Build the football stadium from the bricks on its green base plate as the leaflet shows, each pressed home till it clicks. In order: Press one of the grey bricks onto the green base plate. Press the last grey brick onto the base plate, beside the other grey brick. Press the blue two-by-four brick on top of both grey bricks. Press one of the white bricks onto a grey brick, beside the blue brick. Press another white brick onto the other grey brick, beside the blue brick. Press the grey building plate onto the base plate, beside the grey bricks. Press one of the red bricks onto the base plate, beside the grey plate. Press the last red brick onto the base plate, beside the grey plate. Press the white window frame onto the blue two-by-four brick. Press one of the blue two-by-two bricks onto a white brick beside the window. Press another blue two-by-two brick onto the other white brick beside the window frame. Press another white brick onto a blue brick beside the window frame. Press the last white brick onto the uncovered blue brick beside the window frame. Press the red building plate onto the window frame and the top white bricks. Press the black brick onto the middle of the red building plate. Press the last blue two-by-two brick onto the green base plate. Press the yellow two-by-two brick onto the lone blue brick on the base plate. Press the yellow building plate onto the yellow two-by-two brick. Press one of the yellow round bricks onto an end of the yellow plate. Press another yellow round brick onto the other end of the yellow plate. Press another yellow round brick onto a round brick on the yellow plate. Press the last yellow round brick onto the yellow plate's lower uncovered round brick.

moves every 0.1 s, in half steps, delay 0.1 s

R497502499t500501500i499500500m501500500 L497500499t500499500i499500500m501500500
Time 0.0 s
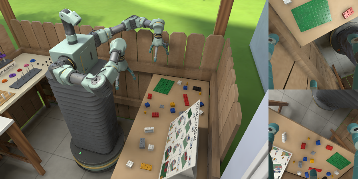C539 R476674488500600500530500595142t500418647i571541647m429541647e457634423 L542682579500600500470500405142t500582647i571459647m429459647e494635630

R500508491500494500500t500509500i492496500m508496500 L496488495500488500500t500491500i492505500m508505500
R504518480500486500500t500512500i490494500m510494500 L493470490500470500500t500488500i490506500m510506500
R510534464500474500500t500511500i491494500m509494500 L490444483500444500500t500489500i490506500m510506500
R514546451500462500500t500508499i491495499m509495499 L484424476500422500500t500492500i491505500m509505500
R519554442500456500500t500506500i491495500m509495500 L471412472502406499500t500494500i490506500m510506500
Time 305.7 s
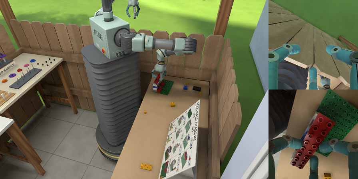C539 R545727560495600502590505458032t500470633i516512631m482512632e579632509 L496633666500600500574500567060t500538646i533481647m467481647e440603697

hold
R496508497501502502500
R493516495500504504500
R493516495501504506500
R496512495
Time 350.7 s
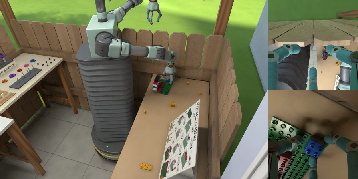C539 R570746578502600499591498458054t500465646i530517647m470517647e536652527 L535633628500600500598500518060t500538646i533481647m467481647e504602684

R496476497t500501501m501499500
R497472499t500503500m504497500
R496474497t500503500
R498480496503500501500
R498488496504500503500
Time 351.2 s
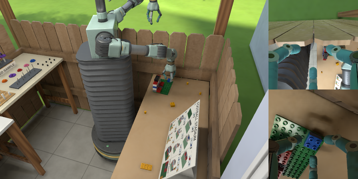C539 R570741578502600499591498458052t500466647i529517647m471517647e537648525 L535633628500600500598500518060t500538646i533481647m467481647e504602684

R498494496t500501500
hold
hold
hold
R495500503t500504500i496498500m505497500
R493498503t500505500i496497500
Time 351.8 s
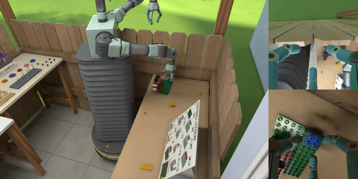C539 R570739578500600500591500458050t500467647i529517647m471517647e538647524 L535633628500600500598500518060t500538646i533481647m467481647e504602684

R493498503501500502500t500505500i496497500m505497500
Rt500505500i496497500m505497500
Rt500505500i496498500m505497500
Rt500505500i496498500m505497500
Rt500505500i496498500m505497499
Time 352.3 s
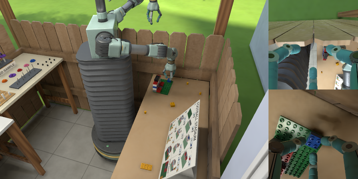C539 R569739578500600500591501458034t500475647i522513647m479512647e538647524 L535633628500600500598500518060t500538646i533481647m467481647e504602684

Rt500505500i496498500m505497499
Rt500505500i496498500m505497500
Rt500505500i496498500m504497500
Rt500505500i496497500m504497500
Rt500505500i496497500m505497500
